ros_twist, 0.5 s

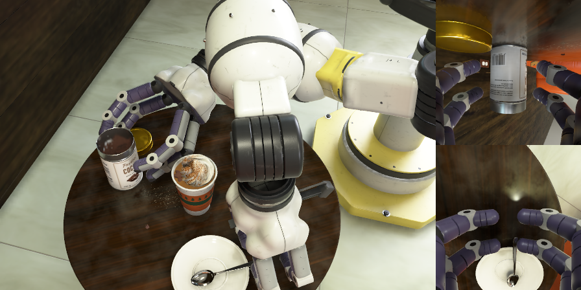R 827 120 496, -10 4 -99, 38 93 0, 29, tips 29 -27 210, 29 27 210, -29 28 211, -29 -27 211. L 906 -232 549, 91 4 -41, -5 100 -1, 103, tips 30 64 235, 29 -64 235, -29 -64 234, -29 64 234. Camera 1125 325 1228, -42 -50 -76, -77 64 0

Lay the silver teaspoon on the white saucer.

right_twist: {linear: {x: -0.007, y: 0.015, z: -0.004}, angular: {x: 0.00, y: 0.00, z: 0.00}}
right_gripper: {position: 0.045}
right_thumb: {thumb_x: 0.000, thumb_y: -0.012, thumb_z: 0.000}
right_index: {index_x: 0.000, index_y: 0.011, index_z: 0.000}
right_middle: {middle_x: 0.000, middle_y: 0.011, middle_z: 0.000}
right_ring: {ring_x: 0.000, ring_y: -0.011, ring_z: 0.000}
left_twist: {linear: {x: -0.119, y: -0.006, z: 0.079}, angular: {x: 0.01, y: -0.01, z: -0.09}}
left_gripper: {position: 0.104}
left_thumb: {thumb_x: 0.000, thumb_y: 0.000, thumb_z: 0.000}
left_index: {index_x: 0.000, index_y: 0.000, index_z: 0.000}
left_middle: {middle_x: 0.000, middle_y: 0.000, middle_z: 0.000}
left_ring: {ring_x: 0.000, ring_y: 0.000, ring_z: 0.000}
